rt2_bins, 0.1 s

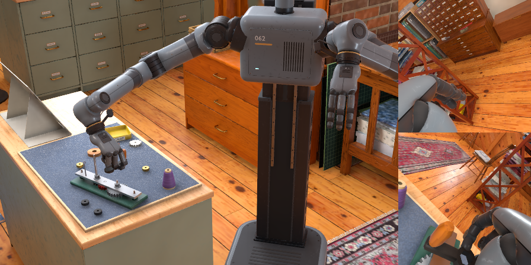R 478 -505 127, 0 -1 -100, 51 86 0, 9, tips 17 29 107, 26 64 109, 6 45 64, -13 42 57. L 564 217 441, 0 1 -100, -100 1 0, 96, tips 17 13 122, 29 -106 123, 6 -107 125, -18 -107 121. Base. Camera 1977 253 1094, -85 -26 -45, -27 96 -3

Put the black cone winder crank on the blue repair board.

0 124 127 137 129 128 125 255 128 128 128 128 128 128 128 128 128 128 128 128 128 128 128 128 128 128 0 128 128 128 128 128 128 128 128 128 128 128 128 128 128 128
